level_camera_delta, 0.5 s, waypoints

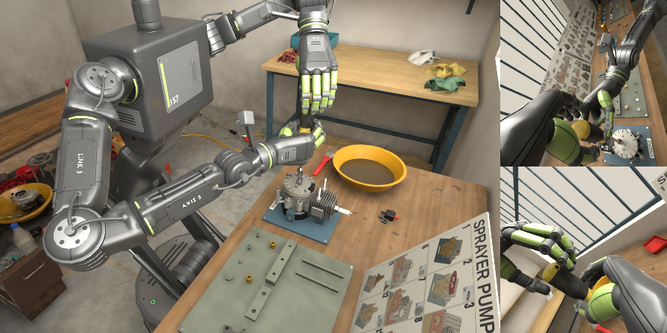R 120 371 658, 31 2 95, 95 1 -31, 19, tips 15 33 124, 23 68 125, 6 66 125, -10 43 56, -22 42 51. L 117 311 656, 0 100 0, -1 0 100, 58, tips 15 -11 124, 21 -83 125, 4 -83 125, -12 -84 122, -28 -86 109. Base. Camera 1476, -1 60 80, 100 2 0

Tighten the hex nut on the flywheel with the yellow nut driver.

R501503499500505500485t503524491i499487496m500487495r500500500l500500500 L501503502500500500501t500500500i500500500m500500500r500500500l500500500 B500500500
